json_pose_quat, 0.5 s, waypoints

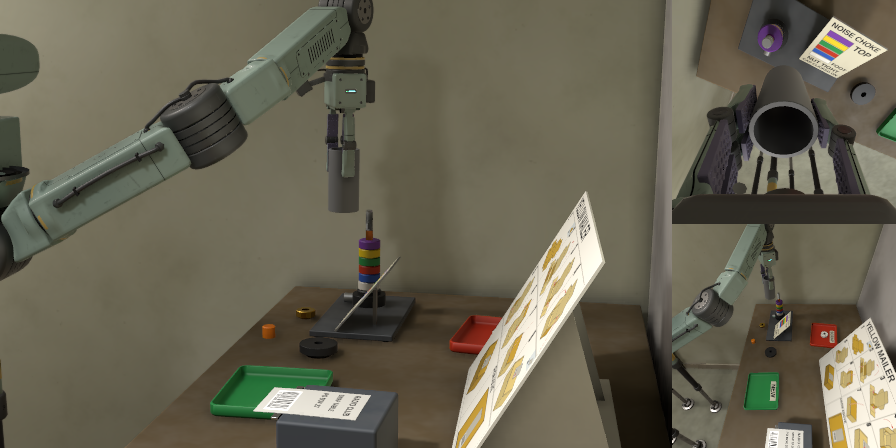R 634 395 1079, -1 0 -100, 51 -86 0, 49. Base. Camera 1170 -1225 1313, -32 93 -19, 95 32 0
{"arm": {"position": [0.634, 0.395, 1.079], "rotation": [0.001, -0.964, -0.267, 0.006], "gripper": 0.049}, "base": [0.000, 0.000, 0.000]}

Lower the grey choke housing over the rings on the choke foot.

{"arm": {"position": [0.666, 0.439, 1.081], "rotation": [0.001, -0.962, -0.272, 0.001], "gripper": 0.044}}
